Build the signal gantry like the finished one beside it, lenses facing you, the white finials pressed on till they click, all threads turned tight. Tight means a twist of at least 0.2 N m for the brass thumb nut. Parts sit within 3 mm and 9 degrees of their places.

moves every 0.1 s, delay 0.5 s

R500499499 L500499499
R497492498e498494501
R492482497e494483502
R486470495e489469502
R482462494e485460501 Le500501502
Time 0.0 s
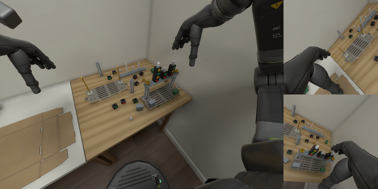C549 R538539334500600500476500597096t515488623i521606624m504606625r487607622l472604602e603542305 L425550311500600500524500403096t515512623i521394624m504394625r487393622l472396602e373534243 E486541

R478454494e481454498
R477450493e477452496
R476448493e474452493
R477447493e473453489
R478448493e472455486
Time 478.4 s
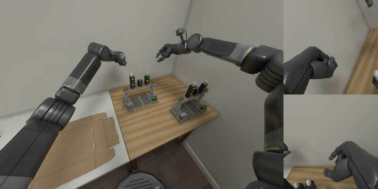C544 R527565402436577504486484598015t515525624i515568626m506543574r490540566l479539560e597531306 L468578401511594532472534410000t535435602i520458564m505459564r490463559l478463555e426569297 E490540

R498512502499493486500
R498505500500496493500
hold
hold
hold
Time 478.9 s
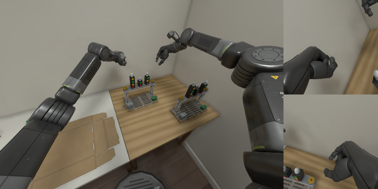C544 R529573406464593493465494594015t515525624i515568626m506543574r490540566l479539560e583532313 L468578401510594532472534410000t535435602i520458564m505459564r490463559l478463555e426570297 E490540

hold
hold
R509499492 L510499496500500501500
R520499484e526492489 L522498492499500502500
R533498476 L535498488497501504500
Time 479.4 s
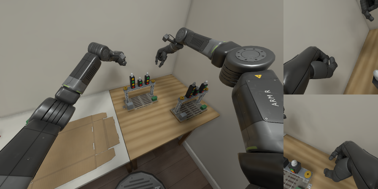C544 R529577407476597490459499591015t515525624i515568626m506543574r490540566l479539560e576533316 L468578401511594532472534410000t535435602i520458564m505459564r490463559l478463555e426570297 E490540

R540497470500500500500 L543497485497501505500
R545498466 L549499483496501505500e526488507
R547498465 L553499483496501505500e525478507
R544498467 L552499483495501506500e525469506
R537498472 L549502484496501506500e527468505
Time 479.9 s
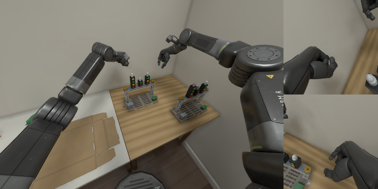C544 R535577403476597490459499591015t515525624i515568626m506543574r490540566l479539560e582532314 L474578399509595531471532410000t535435602i520458564m505459564r490463559l478463555e428570297 E490540

R521499483 L536511487496501505500e523477503
L523520492497501503500e516487501
R498499498 L509524496498500502500e508496500
L502520498499500501500e504498500
L499511498e502499500
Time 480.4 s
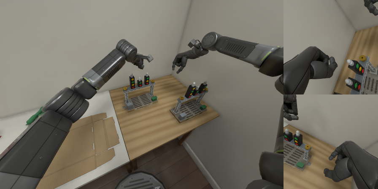C544 R557577388476597491459499591015t515525624i515568626m506543574r490540566l479539560e606530299 L499579391500597524466522408000t535435602i520458564m505459564r490463559l478463555e439561300 E490540

L499502498
hold
hold
hold
hold
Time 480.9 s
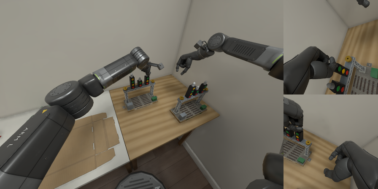C544 R561577385477597490459500591015t515525624i515568626m506543574r490540566l479539560e610531295 L508589389495598520465517408000t535435602i520458564m505459564r490463559l478463555e445555301 E490540

R499498499
L499498498
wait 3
L499500498
L500503498500501500500
L500505497e501499501
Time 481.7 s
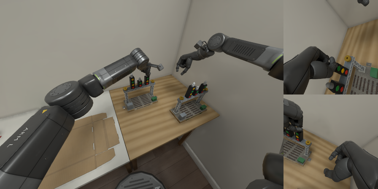C544 R561577385476597490459500591015t515525624i515568626m506543574r490540566l479539560e610531295 L507589389495598520465517408000t535435602i520458564m505459564r490463559l478463555e445555301 E490540

L500505498e500496500
L499504499e501495500
L499504499e502497500
L499505498e501498500
L499507498e501499500
L499509498e501500500
L499511499m500501501
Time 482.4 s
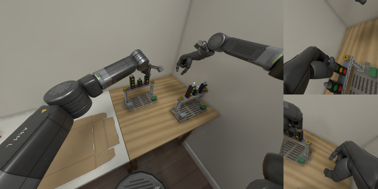C544 R561577385476597490459500591015t515525624i515568626m506543574r490540566l479539560e610531295 L508591388495598520464517408000t535435602i520458564m505459564r490463559l478463555e444554301 E490540

L498514498
L499515498i500501500
L498518498
L498520498
L499500500500500500500
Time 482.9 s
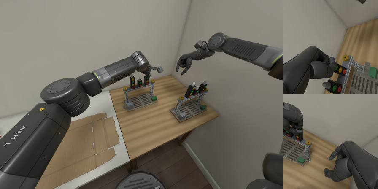C544 R561577385476597490459499591015t515525624i515568626m506543574r490540566l479539560e610531296 L508592389496598521464518408000t535435602i520458563m506459563r490463559l478463555e444552302 E490540

R499500501
hold
hold
hold
Li500500501
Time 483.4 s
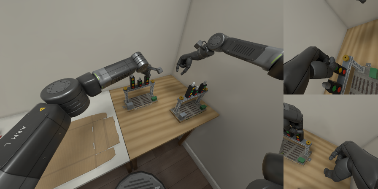C543 R561577386476597490459499591015t515525624i515568626m506543574r490540566l479539560e610531297 L508592390496597522464520409000t535435602i520458563m506460563r490463559l478463555e444553302 E490540

L499499499
L499492499m500499499
L499486499i500499500
L499487498
hold
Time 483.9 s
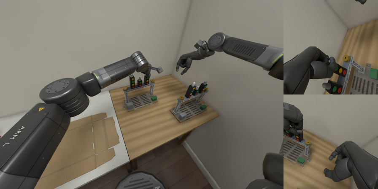C544 R561577385476597490459499591015t515525624i515568626m506543574r490540566l479539560e610531295 L508592389496597522464520409000t535435602i520458563m506460564r490463559l478463555e443552301 E490540

Lm500501500
hold
hold
L499491499
L499483499
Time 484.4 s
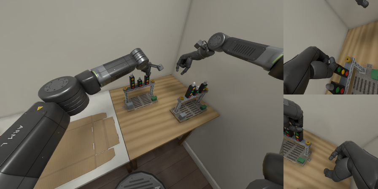C544 R561577385476597490459500591015t515525624i515568626m506543574r490540566l479539560e610531295 L508588389496597522464519409000t535435602i520458563m506459564r490463559l478463555e443551301 E490540

L500475498
L499473498e505484499
L499470498e505478498
L499471499e506477497
L499481498
hold
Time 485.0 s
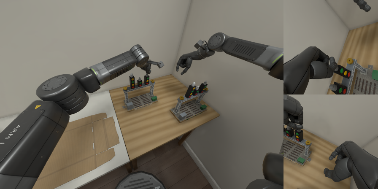C544 R561577385476597490459499591015t515525624i515568626m506543574r490540566l479539560e610531295 L508584389496597522464519409000t534435602i520458563m506460564r490463559l478463555e444549301 E490540

L499499499
hold
hold
Lt500501501i500503504m500500501
Lt499513513i500506526m500501513
